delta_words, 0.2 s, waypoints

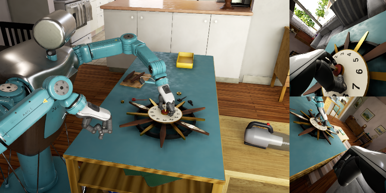R -140 493 652, 0 100 0, 97 0 23, 0, tips 21 44 80, 17 48 125, 6 43 74. L 106 614 992, 0 100 0, -55 0 84, 22, tips 16 -21 106, 17 -73 107, 7 -44 74. Base. Camera 655, 1 47 88, 100 -1 0

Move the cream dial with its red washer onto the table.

R right 0t501501501i500500500m500501501 L left 1 down 5 away 1 tipaway 1 cw 1 open 1t500503501i500503501m500500500 B500500500
